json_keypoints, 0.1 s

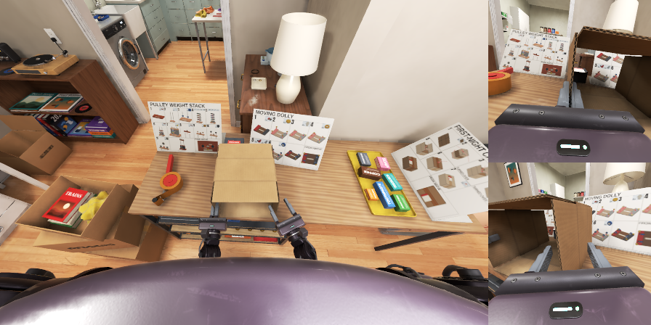R 401 -154 105, 91 40 7, 40 -92 5, 70. L 413 129 104, 100 -2 9, -2 -100 5, 3. Base. Head 0 54. Camera 125 -1 811, 59 0 -81, 0 -100 0
{"right": {"points": [291.4, -201.9, 96.5, 383.3, -112.8, 102.6, 418.9, -194.9, 106.9]}, "left": {"points": [293.1, 130.8, 93.1, 412.4, 117.7, 104.5, 412.8, 140.3, 103.3]}, "base": [0.0, 0.0, 0.000], "head": [0.002, 0.944]}

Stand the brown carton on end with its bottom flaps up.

{"right": {"points": [305.6, -206.4, 97.4, 397.4, -117.2, 102.9, 433.1, -199.2, 107.3]}, "left": {"points": [292.9, 131.0, 92.9, 412.2, 119.1, 104.2, 412.6, 139.1, 103.2]}, "base": [0.1, -0.1, 0.000], "head": [-0.001, 0.943]}
